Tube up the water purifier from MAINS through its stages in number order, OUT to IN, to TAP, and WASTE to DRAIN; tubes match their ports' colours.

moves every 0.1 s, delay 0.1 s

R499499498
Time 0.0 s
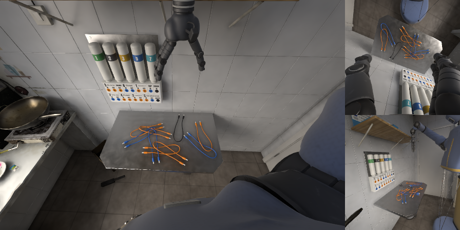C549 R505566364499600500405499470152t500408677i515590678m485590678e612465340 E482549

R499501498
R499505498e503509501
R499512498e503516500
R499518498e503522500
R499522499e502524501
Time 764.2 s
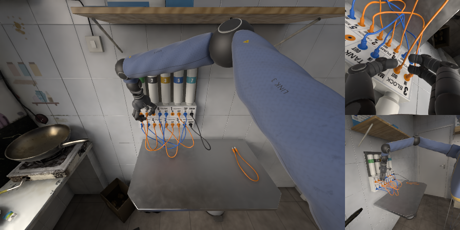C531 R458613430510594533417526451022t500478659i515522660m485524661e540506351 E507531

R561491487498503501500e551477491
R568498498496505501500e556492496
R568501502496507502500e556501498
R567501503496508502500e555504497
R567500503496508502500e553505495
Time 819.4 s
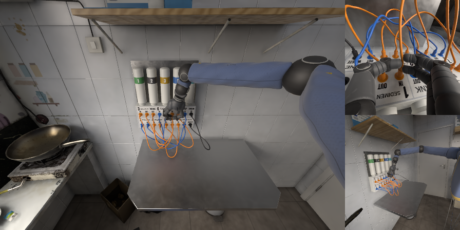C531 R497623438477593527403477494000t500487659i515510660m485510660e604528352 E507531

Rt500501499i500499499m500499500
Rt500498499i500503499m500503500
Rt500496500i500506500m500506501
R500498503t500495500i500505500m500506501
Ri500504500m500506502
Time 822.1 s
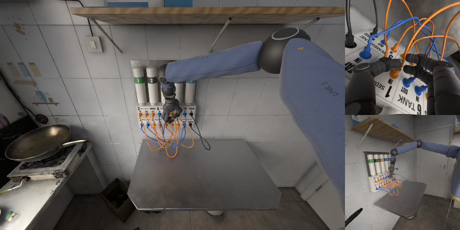C531 R499624438510594533417526451005t500486659i515515661m485512660e578511353 E507531

R498499507t500504500m500495500
R498499508t500499500m500494500e492502502
R498499508t500505496i500492497m500493496
R499499509t500513491i500486493m500487491
R500499511t500519487i500481490m500482488
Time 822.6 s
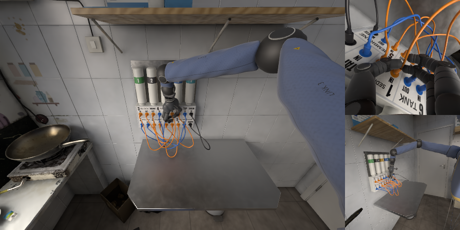C531 R499624441510594533417526450002t500489657i515517660m485510661e576511354 E507531

R501499511i500484492
R501500511t500514490i500487494
R501501508
R501500508t500514491
hold
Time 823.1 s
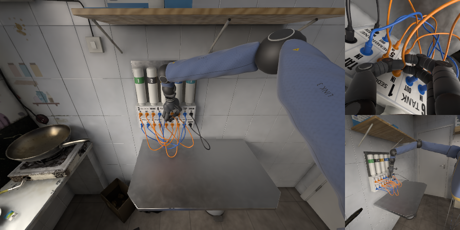C531 R499624443509594533418526450000t500493655i515511657m485511660e576511354 E507531

hold
R500499502
R499499497i500488495m500480490
R499499496t500507494i500493497m500487493
Rt500495500i500502500m500500498
Rt500487503i500508502m500509500
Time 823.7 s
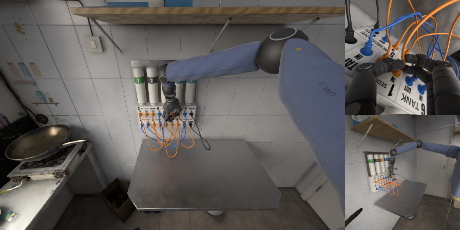C531 R499623441509594533417526450000t500492656i515511657m485511660e577511353 E507531

Rt500487504i500509503m500511501
Rt500488503i500507502m500511501
Rt500491502i500504501m500509501
Rm500507501
R498497497t500492501i500504500m500509501
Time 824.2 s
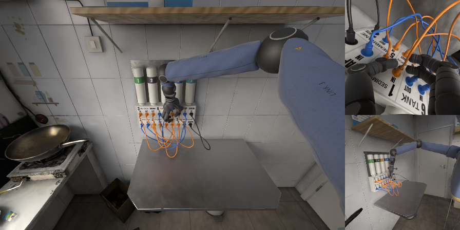C531 R500623441510594533417526451022t500477658i515522660m485520659e577511353 E507531

R499486488t500484501i500513500m500518501
R498474477t500478505i500518508m500528509e503474489
R496467462500501501500t500483513i500516515m500519515e504461482
R493467451501502501500t500482516i500521515m500518515e510466482
R489472448507508508500t500486511i500514508m500508508e527481484
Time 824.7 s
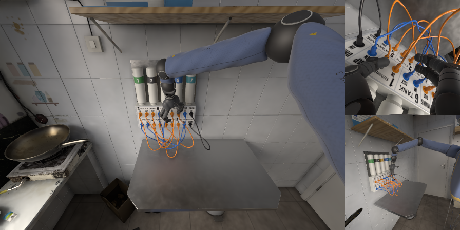C531 R499615431509594533417526451066t500455665i515540669m485546669e579500347 E507531

R484476448514516517500t500491505i500512504m500508504e540491486
R482478452518520520500i500507501e532494488
R480477456521520519500t500499500e511489491
R480473465521518516500t500499500e492482491
R484463476520516512500
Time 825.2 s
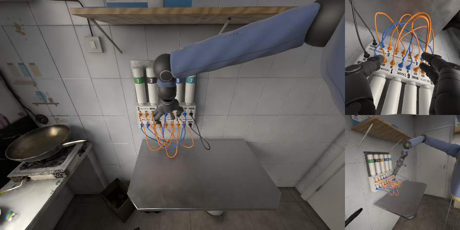C531 R491601407498582557402511481095t500441677i515558678m485559678e590491340 E507531

R490461487515512508500e480470485
R496467494e487467480
R501478499e495474482
R501489500e500488491
R499498500500500500500
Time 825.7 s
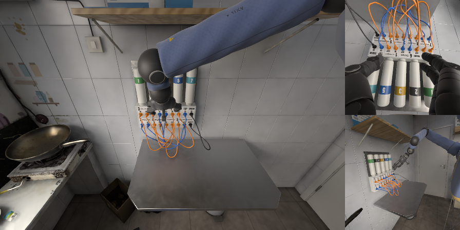C531 R487584401500568573400500499096t500440677i515559678m485559678e583475331 E507531

hold
hold
hold
R499498498
hold
